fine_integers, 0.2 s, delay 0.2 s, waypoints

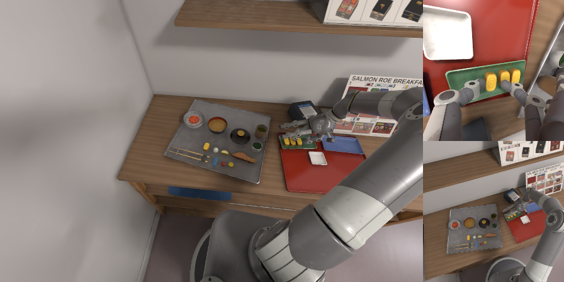R 605 -180 44, -4 34 -94, -11 93 34, 31, tips 0 -29 176, 30 124 157, 0 26 178, -30 124 157. Base. Camera 11 170 766, 56 11 -82, 19 -98 0
60451,-18019,4355,1740,-30732,-5411,3148,0,-2897,17559,3034,12405,15712,0,2581,17762,-3034,12435,15726,0,0,0

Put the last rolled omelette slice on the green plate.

60356,-17528,5355,1734,-30742,-5351,3092,0,-2830,17562,3034,12357,15770,0,2529,17776,-3034,12404,15777,27,0,6
